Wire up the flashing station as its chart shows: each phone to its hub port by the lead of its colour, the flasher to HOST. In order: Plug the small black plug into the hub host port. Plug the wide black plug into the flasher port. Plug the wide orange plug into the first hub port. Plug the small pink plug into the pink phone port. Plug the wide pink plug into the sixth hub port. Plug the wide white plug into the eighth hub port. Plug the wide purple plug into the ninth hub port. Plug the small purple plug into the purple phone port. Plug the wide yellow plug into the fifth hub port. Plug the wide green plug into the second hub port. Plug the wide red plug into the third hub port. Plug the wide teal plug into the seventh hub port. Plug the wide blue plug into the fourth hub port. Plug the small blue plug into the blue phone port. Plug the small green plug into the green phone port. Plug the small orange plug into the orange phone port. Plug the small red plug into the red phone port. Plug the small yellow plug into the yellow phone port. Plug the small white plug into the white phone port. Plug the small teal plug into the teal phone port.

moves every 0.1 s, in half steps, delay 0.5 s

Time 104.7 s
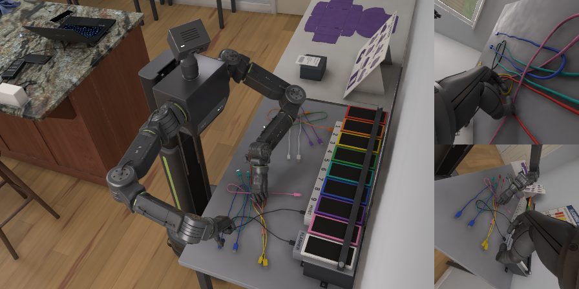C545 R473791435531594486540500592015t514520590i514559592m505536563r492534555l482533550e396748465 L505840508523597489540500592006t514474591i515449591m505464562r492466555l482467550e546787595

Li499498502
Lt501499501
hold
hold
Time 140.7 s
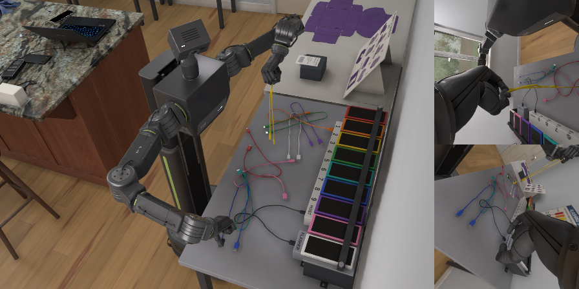C545 R474791435531594486540500592015t514520590i514559592m505536563r492534555l482533550e396748465 L525742562521587455590500543000t510460587i518467587m506462553r492464547l482465543e551738653

hold
hold
hold
hold
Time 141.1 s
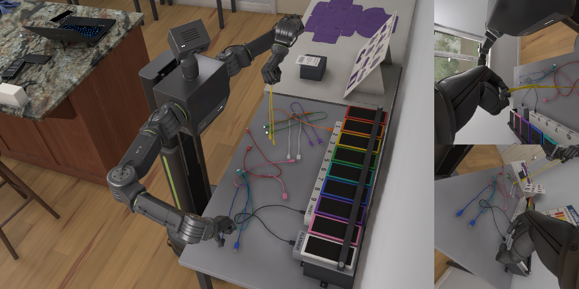C545 R474791435531594486540500592015t514520590i514559592m505536563r492534555l482533550e396748465 L525742562521587455590500543000t510460587i518467587m506462553r492464547l482465543e551738653

hold
L502514514e494504518
L507530526
L510546539500502500500
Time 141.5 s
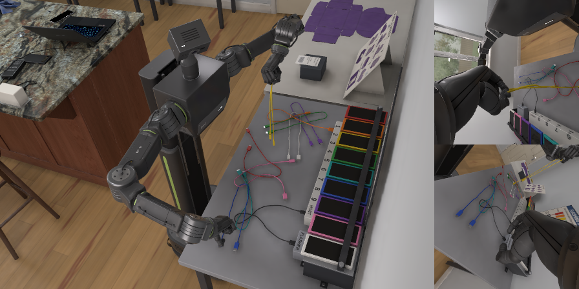C545 R474791435531594486540500592015t514520590i514559592m505536563r492534555l482533550e396748465 L525742562521587455590500543000t510460587i518467587m506462553r492464547l482465543e551738653

L511554547
L515560552
L516560554500502500500
L516560554
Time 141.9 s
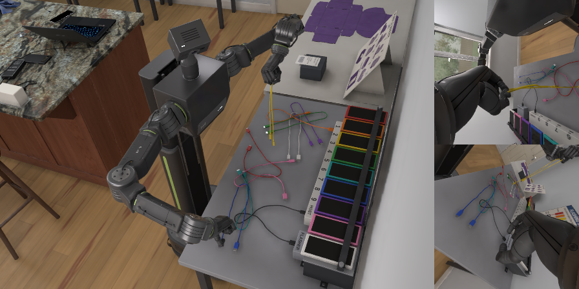C545 R474791435531594486540500592015t514520590i514559592m505536563r492534555l482533550e396748465 L526743562521587455590500543000t510460587i518467587m506462553r492464547l482465543e550738655

L516554551
L515544542
L513536536
L516542541
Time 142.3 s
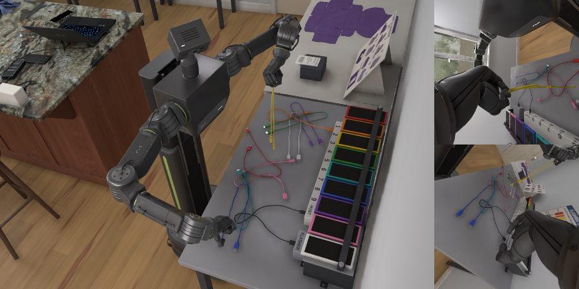C545 R474791435531594486540500592015t514520590i514559592m505536563r492534555l482533550e396748465 L528752570521586454591500542000t510460587i518467587m506462553r492464547l482465543e546745665

L520552552
L525564563503500500500
L527572572
L529576576
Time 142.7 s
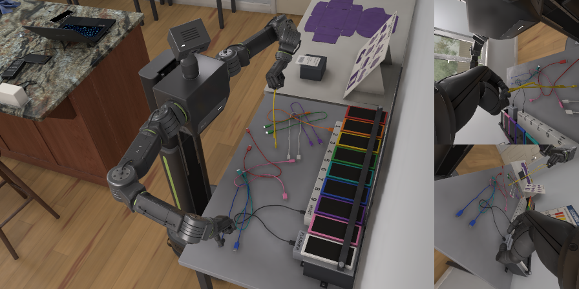C545 R474790435531594486540500592015t514520590i514559592m505536563r492534555l482533550e396748465 L531761577520586454591501541000t510460587i518467587m506462553r492464547l482465543e540749674

L531578578503500500500
L532580579504500501500e438508540
L532580579e446508534
L532580579504500501500
